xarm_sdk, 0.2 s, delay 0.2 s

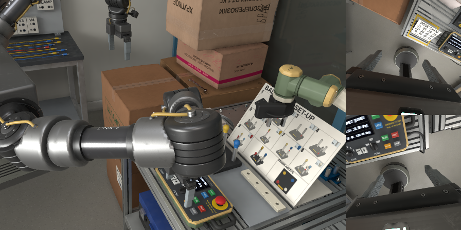R 423 -372 176, 0 1 -100, -20 -98 -1, 110. L 551 189 376, 0 0 -100, 0 -100 0, 110. Base. Camera -45 -889 862, 54 65 -53, 79 -61 6
right.set_servo_cartesian([423.3, -372.2, 175.8, -179.7, 0.1, -11.6])
right.set_gripper_position(849)
left.set_servo_cartesian([551.4, 188.7, 376.3, -180.0, 0.0, 0.0])
left.set_gripper_position(850)
base.move(0.0, 0.0, 0.0)

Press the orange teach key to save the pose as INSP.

finish()
